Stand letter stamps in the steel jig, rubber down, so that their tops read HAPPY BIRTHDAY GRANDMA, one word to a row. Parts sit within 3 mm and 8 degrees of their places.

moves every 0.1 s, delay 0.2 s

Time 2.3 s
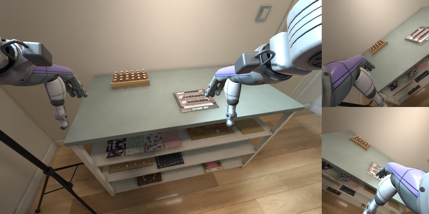C540 R536555315500600500487500599096t515488623i521606624m504606625r487607622e604486256 L443552311500600500513500401096t515512623i521394624m504394625r487393622e383531254 E493541

hold
R500497500 L500497500
R500491500e498488497 L500491500e503503504
R500483500e496477495 L500482499e506502506
R500476500501500500500e496473494 L500476500501500500500e507496507
R500474499e497474493 L500474500e507492506
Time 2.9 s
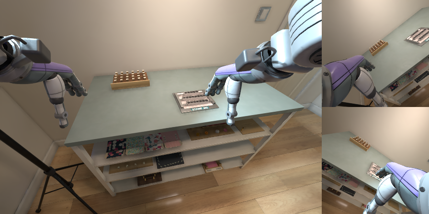C540 R536554316500600500487500599096t515488623i521606624m504606625r487607622e603484255 L443551312500600500513500401096t515512623i521394624m504394625r487393622e384535256 E493541

R500475500e497475495 L500476500e506489505
R500478500e497476496 L500479500e506488503
R500480500e497476497 L500480500e505487502
R500480500e497476498 L500480500e505487502
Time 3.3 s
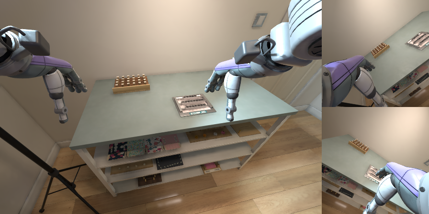C540 R536552318500600501487499599096t515488623i521606624m504606625r487607622e601482255 L442549314500600501513501401096t515512623i521394624m504394625r487393622e386539260 E493541

R500482500e497477499 L500482500e506489501
R500486501e496476501 L500487501e506492499
R500494501499500500500e496483503 L500495501499500500500e505498500
R500500500 Le504503501
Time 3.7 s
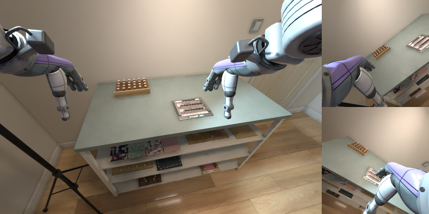C540 R536553320500600501487499599096t515488623i521606624m504606625r487607622e600482257 L442551316500600501513501401096t515512623i521394624m504394625r487393622e388544263 E493541

hold
hold
R500499500
hold
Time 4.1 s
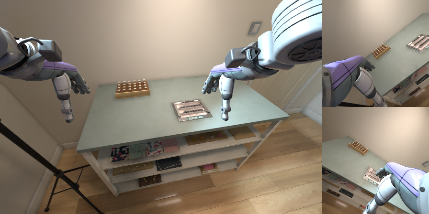C540 R536555321500600500487500599096t515488623i521606624m504606625r487607622e599482258 L442553317500600500513500401096t515512623i521394624m504394625r487393622e389546264 E493541

Lm500503500
Li498500500m500520498r500513502
Li496500500m500547483r500540494
Li495500500m502556459r502561468
Lm502540454r503552450
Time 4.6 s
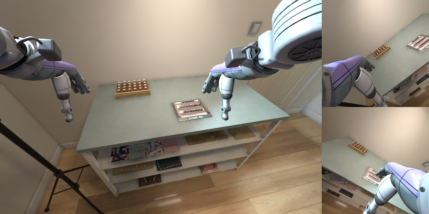C540 R536555321500600500487500599096t515488623i521606624m504606625r487607622e599482258 L442553317500600500513500401096t515512623i520394624m504406624r488401623e389546264 E493541

Li498500500m502516467r503525452
hold
Lm500501495
Lm500500498
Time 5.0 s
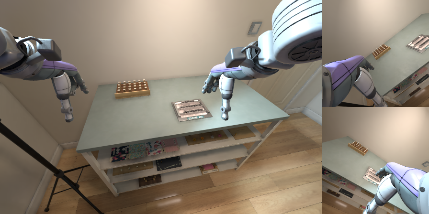C540 R536555321500600500487500599096t515488623i521606624m504606625r487607622e599482258 L442553317500600500513500401071t515512623i516396624m506456579r490460576e389546264 E493541

Lm500500499 B504500496
B512499486
B524497473
B535495460
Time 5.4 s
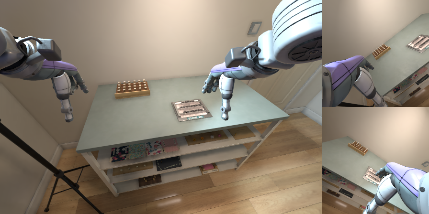C540 R536555321500600500487500599096t515488623i521606624m504606625r487607622e599482259 L442553317500600500513500401072t515512623i516395624m506456574r490460567e390546266 E493541

B545494449
B553493440
B559491433
B563490428
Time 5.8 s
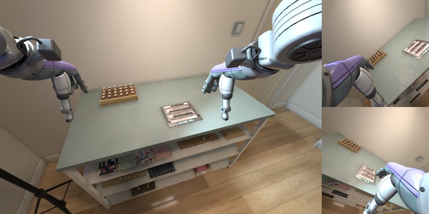C540 R536555321500600500487500599096t515488623i521606624m504606625r487607622e600482259 L442553317500600500513500401072t515512623i516395624m506456574r490460567e391546270 E493541

B565490425
B564490426
B563490427
B559490431
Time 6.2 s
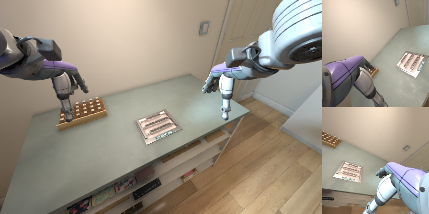C540 R536555321500600500487500599096t515488623i521606624m504606625r487607622e601482258 L442553317500600500513500401072t515512623i516394624m506456574r490460567e391546270 E493541

B553492438
B545494448
B537495458
B526497470
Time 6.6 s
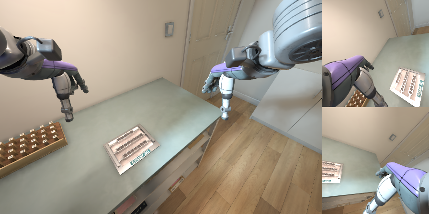C541 R536555321500600500487500599096t515488623i521606624m504606625r487607622e600482257 L442553317500600500513500401072t515512623i516394624m506456574r490460567e390546267 E493541

B515498482
hold
hold
L500499497
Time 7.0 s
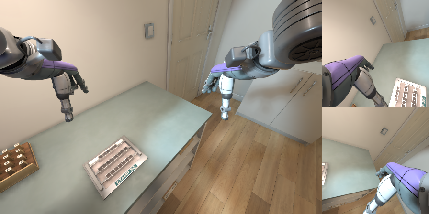C541 R536555321500600500487500599096t515488623i521606624m504606625r487607622e599481257 L442553317500600500513500401072t515512623i516394624m506456574r490460567e389546263 E493541

hold
hold
hold
hold
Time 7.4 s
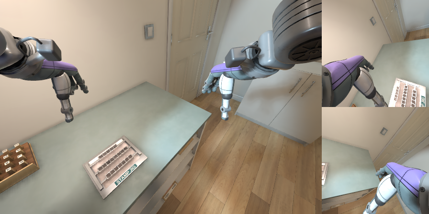C540 R536555321500600500487500599096t515488623i521606624m504606625r487607622e599482258 L442553317500600500513500401072t515512623i516394624m506456574r490460567e389546264 E493541

hold
E513502
E539505
E573510
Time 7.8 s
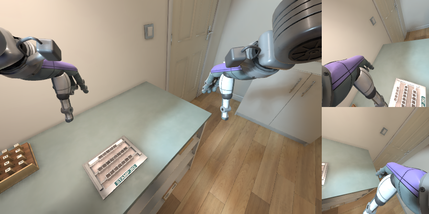C540 R536555321500600500487500599096t515488623i521606624m504606625r487607622e599482258 L442553317500600500513500401072t515512623i516394624m506456574r490460567e389546264 E493541

E605514
E627516
E635517
E626516
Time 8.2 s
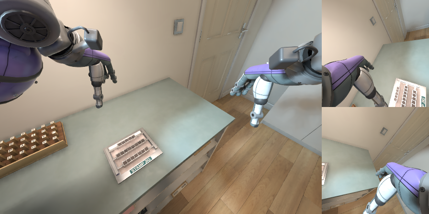C542 R557554309500600500512500599096t515488623i521606624m504606625r487607622e603481232 L465552328500600500488500401072t515512623i516394624m506456574r490460567e401546290 E507542

E604514
E570509
hold
hold
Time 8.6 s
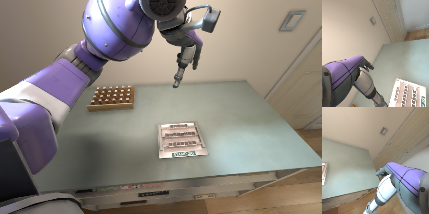C547 R591553263500600500566500576096t515488623i521606624m504606625r487607622e586479174 L526551330500600500434500424072t515512623i516394624m506456574r490460567e451544335 E541547

hold
hold
hold
hold
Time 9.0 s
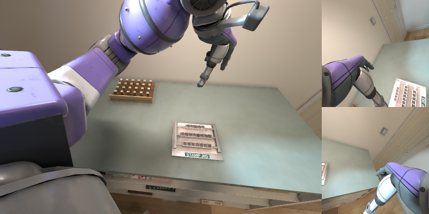C547 R594553255500600500572500570096t515488623i521606624m504606625r487607622e581479167 L535550328500600500428500430072t515512623i516394624m506456574r490460567e460544338 E546547

R501500499 L499500501
R506500495 L492502506500498500500t500494501i500505501e485496501
R513500490 L482504513500496499500t500489501i500511501
R520500483 L471507521500496495500t500489501i500511501
R524500479 L462510528500497492500t500487500i500512500
R522499481 L454513534500495492500t500487500i500514500
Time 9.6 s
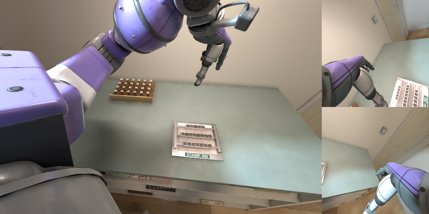C547 R598553252500600500572500570096t515488623i521606624m504606625r487607622e582483161 L529551331502600500431501428059t515504624i516403625m506456574r490460567e448543337 E546547

R516499487 L452515536500493494500t500487500i500513500
R509500493 L451517537500488501500t500487500i500513500
L452518538499484508500t500488500i500512500
L453519538498484509500t500490500i500512500
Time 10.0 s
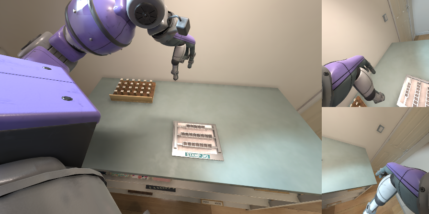C547 R606552245500600500572500570096t515488623i521606624m504606625r487607622e583490153 L510558346511599501438507422037t515489624i516419625m506456574r490460567e415533325 E546547

L452520539499486506500t500491500i500511500e476467477
L451520538500488503500t500491500i500504500
L450520538500488501500t500497500i499504500
L451522537500488500500t500497500
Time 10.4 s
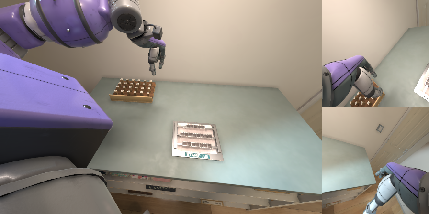C547 R606553245500600500572500570096t515488623i521606624m504606625r487607622e583490153 L489566363501600500457500410017t515477624i516433625m506456574r490460567e405519315 E546547

L451522538501489500500t500497499i500504499r500500499
L450523538501489501500t501486496i502514496m500500498r500500497
L450524538500489501500t500499500i500501500m500500501r500500499
L451525538500489500500t500492498i501507498m500500499r500500499
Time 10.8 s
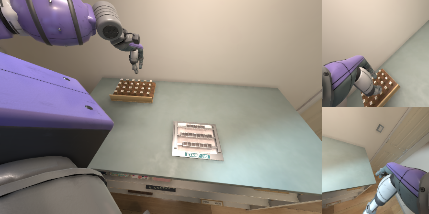C547 R606553245500600500572500570096t515488623i521606624m504606625r487607622e583490154 L470575377501600500471500404012t515473624i515435625m506456574r490460566e402513310 E546547

L453524537501489500500t499505502i499493502m500500501r500500502
L455523535501489500500
L462520529500491501500r500500501
L470516523500493501500
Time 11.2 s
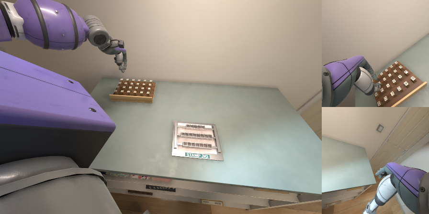C547 R606553245500600500572500570096t515488623i521606624m504606625r487607622e583490154 L446586395500600500489500401004t515467623i516440624m506456574r490460565e403515312 E546547

L481510515501496500500t500501500
L490506509501497500500
L496503504
hold
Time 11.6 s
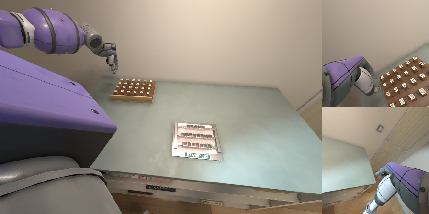C547 R606553245500600500572500570096t515488623i521606624m504606625r487607622e583490154 L435592404500600500497500400009t515470624i515436625m506456574r490460566e404519314 E546547

hold
hold
L500500500
hold
hold
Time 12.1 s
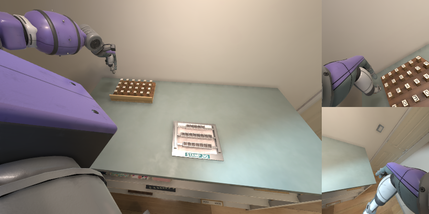C547 R606553245500600500572500570096t515488623i521606624m504606625r487607622e583490154 L434593405500600500499500400009t515471624i515436625m506456574r490460566e405520315 E546547

hold
B500500495
B500500481
B500500463
B500500452
B500500452
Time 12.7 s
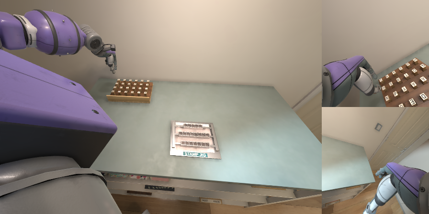C547 R606553245500600500572500570096t515488623i521606624m504606625r487607622e583490154 L434593405500600500499500400009t515471624i515436625m506456574r490460566e405520315 E546547

B500500466
R500500500 B500500484
hold
hold
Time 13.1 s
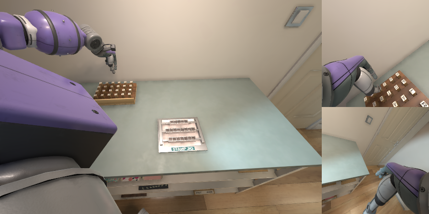C547 R606553245500600500572500570096t515488623i521606624m504606625r487607622e583490154 L434593405500600500499500400009t515471624i515436625m506456574r490460566e404520315 E546547

hold
hold
hold
L502502503500499500500
L505506505500498500500
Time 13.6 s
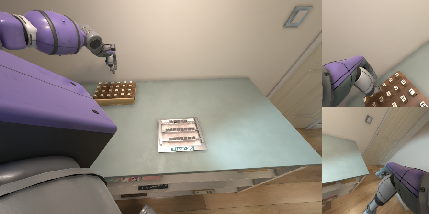C547 R607553245500600500572500570096t515488623i521606624m504606625r487607622e583490154 L434593405500600500499500400009t515471624i515436625m506456574r490460566e405520315 E546547

L508516508500498500500
L510525511500497500500
L511535513500496500500
L510539512500496500500
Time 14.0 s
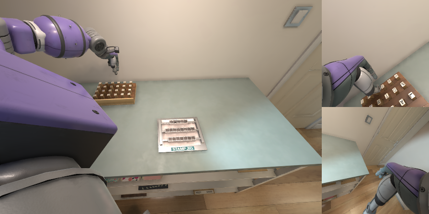C547 R607553245500600500572500570096t515488623i521606624m504606625r487607622e583490154 L437599408500600500502500400009t515471624i515436625m506456574r490460566e408526319 E546547

L508534509
L505525506
L502514503501499500500
L501506501
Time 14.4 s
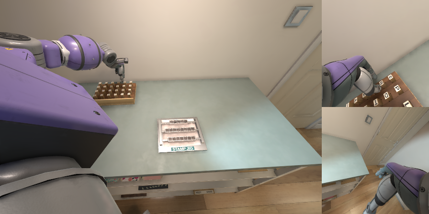C547 R607553245500600500572500570096t515488623i521606624m504606625r487607622e583490154 L440613412500600500506499400009t515471624i515436625m506456574r490460566e413538323 E546547

L501502500
hold
hold
hold
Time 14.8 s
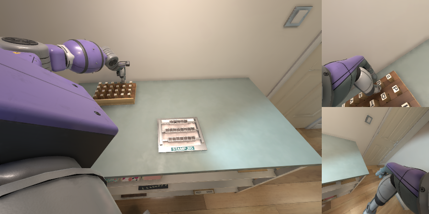C547 R607553245500600500572500570096t515488623i521606624m504606625r487607622e583490154 L441615412500600500507500400009t515471624i515436625m506456574r490460566e414539324 E546547

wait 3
L500506501
L500511502
L500512501
L499509500t500498500i500502500
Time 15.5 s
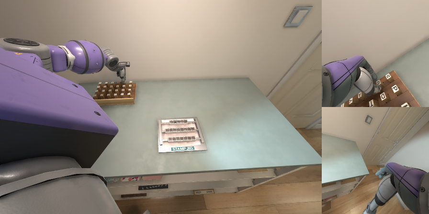C547 R607553245500600500572500570096t515488623i521606624m504606625r487607622e583490154 L441617413500600500506500400009t515471624i515436625m506456574r490460566e415540324 E546547

L500506500t500495500i500504500
L500502500
Lt500496500i500504500
hold
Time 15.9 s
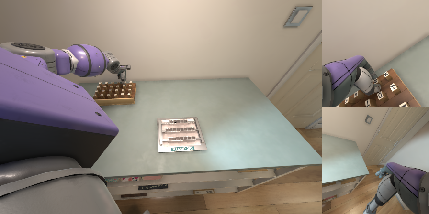C547 R607553245500600500572500570096t515488623i521606624m504606625r487607622e583490154 L441620413500600500506500400004t515467624i516439625m506456574r490460566e416542324 E546547

Lt501494498i501507498m500500498r500500498
L500499500t501492497i501508497m500500497r500500497
L500492500t501491497i502509497m500500497
L500484500i501508498m500500497r500500497
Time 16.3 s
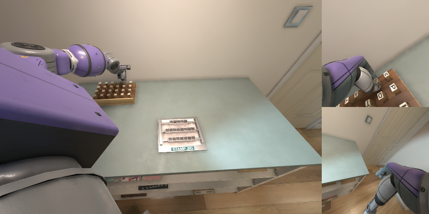C547 R607553245500600500572500570096t515488623i521606624m504606625r487607622e583490154 L440620413500600500506500400002t515466624i516441625m506456573r490460564e416542324 E546547

L500475500m500500497r500500497
L501470499500501500500m500500497
L503472496500506500500m500500497r500500497
L506480491499514500500
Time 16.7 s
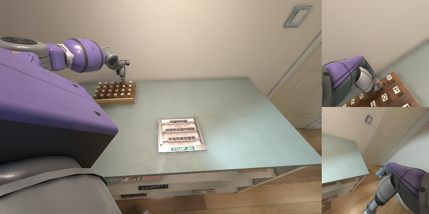C547 R607553245500600500572500570096t515488623i521606624m504606625r487607622e583490154 L441610413500600501506500400002t515466624i516441625m506456569r490460561e413537323 E546547

L510488486499523500500m500500497r500499497
L514493482500530500500
L516496479500533500500
L516498477500536500500m500500497r500499498
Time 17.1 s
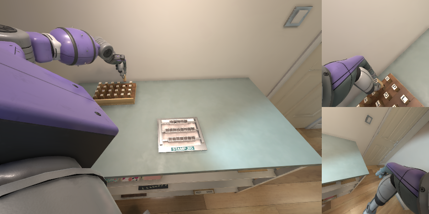C547 R607553245500600500572500570096t515488623i521606624m504606625r487607622e583490154 L444604408500600500481500402002t515466624i516441625m506456566r490459558e410531321 E546547

L517500477500538500500
L518500477499538500500
L519501476499539499500
L519501475499540499500
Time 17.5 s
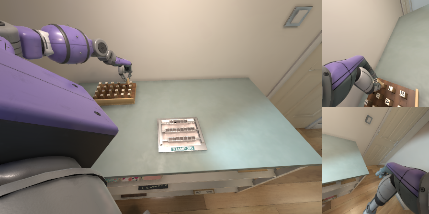C547 R607553245500600500572500570096t515488623i521606624m504606625r487607622e583490154 L452603397499600500428499431002t515466624i516441625m507456563r490458556e408527319 E546547

L519500475499541499500
L520500475499542500500
L520501474499542500500
L519500475499541500500
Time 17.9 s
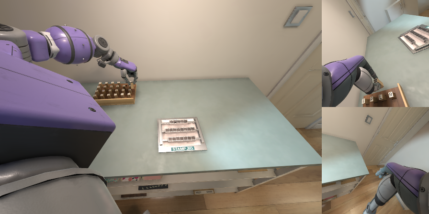C547 R607553245500600500572500570096t515488623i521606624m504606625r487607622e583490154 L460603387500600500401500484002t515466624i516441625m507456563r490458556e410532321 E546547

L518500475500539500500
L519501474502540500500
L519501474505538500500
L519500473509535499500
